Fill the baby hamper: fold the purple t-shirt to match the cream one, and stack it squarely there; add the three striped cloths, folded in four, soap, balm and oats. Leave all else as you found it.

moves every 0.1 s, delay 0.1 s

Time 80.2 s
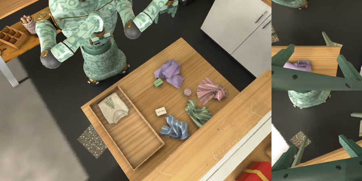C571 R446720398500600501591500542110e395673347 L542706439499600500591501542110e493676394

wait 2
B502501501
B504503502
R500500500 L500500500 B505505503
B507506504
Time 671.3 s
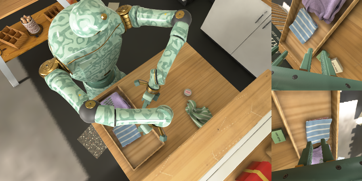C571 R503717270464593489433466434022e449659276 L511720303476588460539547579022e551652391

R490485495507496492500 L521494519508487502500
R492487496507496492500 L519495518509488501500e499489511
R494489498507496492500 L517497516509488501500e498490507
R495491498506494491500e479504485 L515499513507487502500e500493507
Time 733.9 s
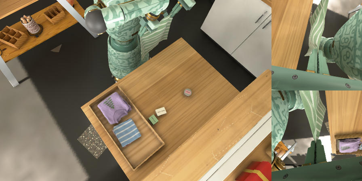C571 R504686394464593495560518422002e459630364 L547686428450585482439481577002e608651502

R499500501 L500500501508502489500e491479483
L500500501505502493500
hold
hold
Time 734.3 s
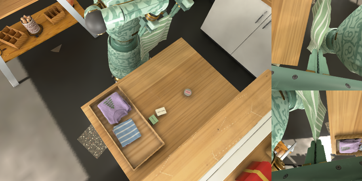C571 R503687394464593495561519423002e459630363 L547686428462592493439481577002e605644495

hold
hold
hold
hold
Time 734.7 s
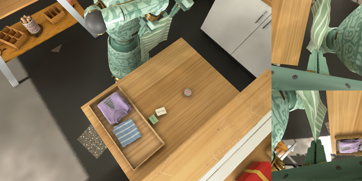C571 R503687394464593495561519423002e459630363 L547686428462592493439481577002e605644495

hold
R499501500 L500501501
R498502500500500501500 L500502502501500501500
R497503500501501501500 L501503503
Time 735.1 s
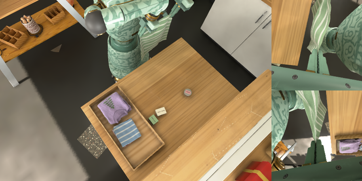C571 R503687394464593495561519423002e459631363 L547686429462592493439481577002e605644495

R497503500 L501503503
R496504499501500501500 L501504503501500501500
R496504499 L502504503
R497504499501500501500 L502504503
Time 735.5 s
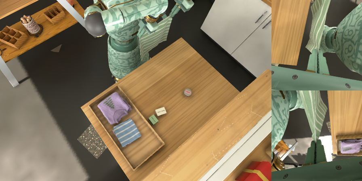C571 R502689394463593496560521423002e458632362 L548688430461592494440479577002e606645495

R497503500 L501503503501500500500
R500499501500500500500 L499499500500500500500
hold
hold
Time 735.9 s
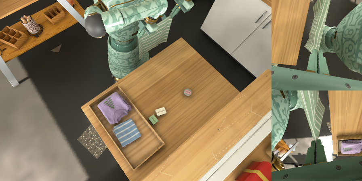C571 R502689393463593497560522423002e458633361 L548689430460592495440478577002e606646496

R499500500
hold
hold
hold
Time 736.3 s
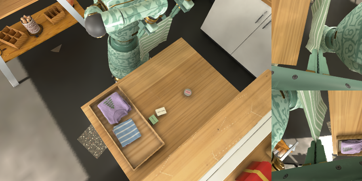C571 R502690393463593497560522423002e458632361 L548689430460592494440478577002e606646496

hold
hold
hold
hold
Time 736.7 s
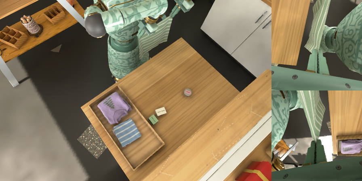C571 R502690393463593497560522423002e458632361 L548689430460592494440479577002e606646496

hold
hold
hold
hold
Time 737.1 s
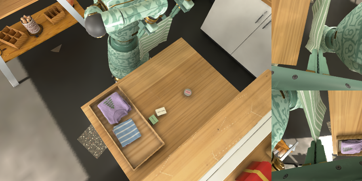C571 R502690393463593497560522423002e458632361 L548689430460592494440479577002e606646496

R499506501502500501500 L498507502502500501500
R498514503503500502500 L497515503503500502500
R498521503503500502500 L497522502504500502500
R499524503503500502500 L497524502504500502500
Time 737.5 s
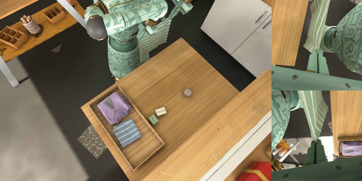C571 R501694394461592499560525424002e459634360 L547693430459591497440475576002e607647495

R499524502504500502500 L497524502503500502500
R499524501504500502500 L499524501503500503500
R499525501503500502500 L500525501503500503500
R500526500503500502500 L500526501503500502500
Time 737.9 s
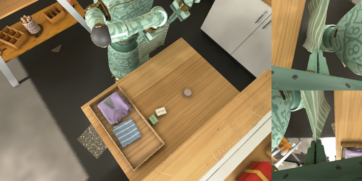C571 R501704395458591504559531425002e462642356 L547704431455589502441469575002e609652493

R500527500503500502500 L500527500502500502500e503510495
R500529500503500502500 L500529500503500502500e503510493
R501532499505500503500 L501532499505500503500e503514490
R503534496506500504500 L503534497506500504500
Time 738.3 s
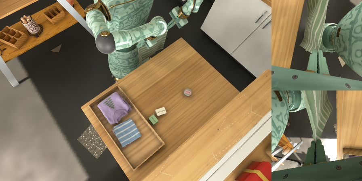C571 R501717395454589508558537427002e465650353 L547716431452588507442463573002e610657490

R505534494506500505500 L505535494506500505500
R507532492506500505500 L507533492506500505500
R509528489505500504500 L509528490505500504500
R510524488505500503500 L510524489504499503500
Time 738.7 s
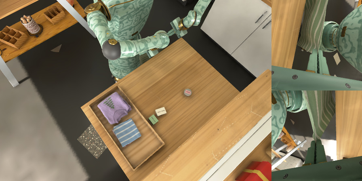C571 R504731391447583517554548431002e470660352 L549731427446583515446452569002e611666483

R511520486504500502500 L511521487504499503500
R513518484504500502500 L513518484504500503500
R514515482504500503500 L514515482504500503500
R515512480503500503500 L515512481503500502500
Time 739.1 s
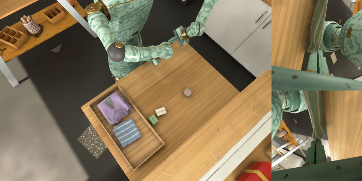C571 R509740385444580522552555434002e475667353 L555740421441579520448445566002e611672476

R517508478 L517508479501500500500
R518506477498499498500 L519506477498500498500e494500483
R520505475496499497500 L521505474496500497500e493498482
R522505473496500497500 L522505473496500497500
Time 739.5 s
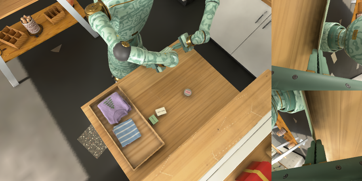C571 R516744375443579522552555435002e481669356 L562743411441578520449445566002e608674468

R523504471496500497500 L522504472497500497500
R522503471496500497500 L523504471497500497500
R522503472496500497500 L522503472496500496500
R522502472496500496500 L522502473495500496500
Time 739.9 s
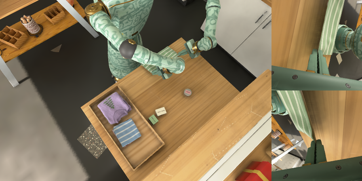C571 R526746363446582519553550432002e488671360 L572745399444581517447450568002e604675460

R522502472493499494500 L522501472493500495500
R522502471490499493500 L523501471491500492500
R523502470489500492500 L523501470489500491500
R524501470489500491500 L524501470489500491500
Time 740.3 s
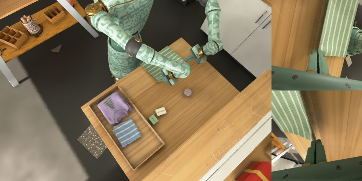C571 R536747351453588510557539428002e495675366 L581746387451587508443462573002e600677453

R523501471488500491500 L523501471489499491500
R521501473488500491500 L521501474489499491500
R518500478488500491500 L517500478488500491500
R514500483489500491500e495499494 L513500483489500491500
